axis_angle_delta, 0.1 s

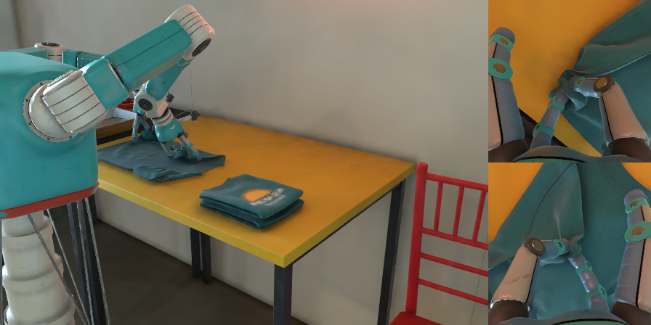R 478 -22 46, 47 5 -88, -88 -8 -48, 1, tips 0 -8 121, 76 0 122, 0 6 120, -75 0 122. L 546 236 43, 18 1 -98, 12 -99 1, 1, tips 0 8 122, 75 0 122, 0 -6 121, -76 0 122. Base. Camera -354 -1146 534, 65 67 -36, 71 -70 -1

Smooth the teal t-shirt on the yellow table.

right position: -0.1 0.0 -0.2; rotation: 0.37 -0.79 0.48 0.8; gripper: 0.0; thumb: 0.0 0.6 -0.3; index: 0.0 0.0 0.0; middle: 0.0 -0.6 -0.3; ring: -0.1 0.0 0.0
left position: -0.1 0.0 -0.1; rotation: 0.08 0.97 0.22 0.1; gripper: 0.0; thumb: 0.0 -0.7 -0.4; index: 0.0 0.0 0.0; middle: 0.0 0.9 -0.5; ring: 0.0 0.0 0.0
base: 0.0 0.0 0.0
